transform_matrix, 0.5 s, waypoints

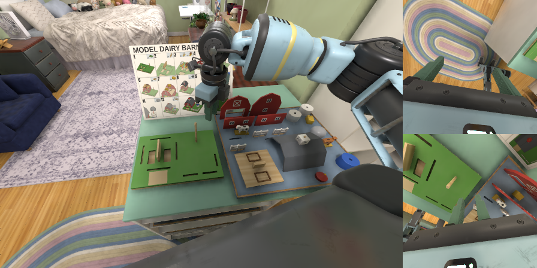R 530 -166 153, 0 -1 -100, 63 -78 1, 25. L 403 397 205, 0 0 -100, 0 -100 0, 110. Base. Head -18 50. Camera 197 -24 478, 61 -20 -77, -31 -95 0
right matrix: 0.780 0.626 0.005 0.530 0.626 -0.780 -0.006 -0.166 0.000 0.007 -1.000 0.153; gripper: 0.025
left matrix: 1.000 0.001 -0.001 0.403 0.001 -1.000 -0.002 0.397 -0.001 0.002 -1.000 0.205; gripper: 0.110
base: 0.000 0.000 0.000
head: -0.314 0.872

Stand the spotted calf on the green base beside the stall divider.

right matrix: 0.359 0.933 0.001 0.522 0.933 -0.359 -0.005 -0.286 -0.004 0.002 -1.000 0.144
